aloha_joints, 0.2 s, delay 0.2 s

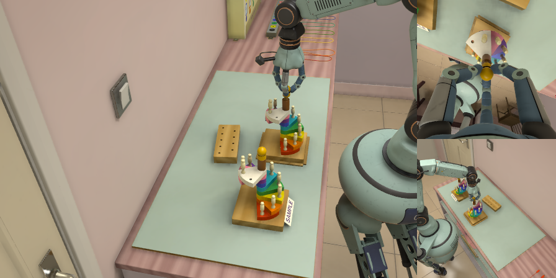R joints 141 15 109 7 64 75, -342 -279 248, 0 0 -100, -77 64 0, 16, tips 0 -16 145, 14 9 146, -13 7 145. Torso joints 205. Base. Camera 676 -863 978, -75 23 -62, 35 94 -7
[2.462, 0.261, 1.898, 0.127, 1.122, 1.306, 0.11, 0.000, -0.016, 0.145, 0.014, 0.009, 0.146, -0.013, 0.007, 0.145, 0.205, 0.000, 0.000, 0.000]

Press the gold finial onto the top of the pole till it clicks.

[2.459, 0.272, 1.921, 0.130, 1.088, 1.303, 0.01, 0.000, 0.006, 0.132, -0.013, -0.009, 0.125, 0.014, -0.008, 0.125, 0.205, 0.000, 0.000, 0.000]
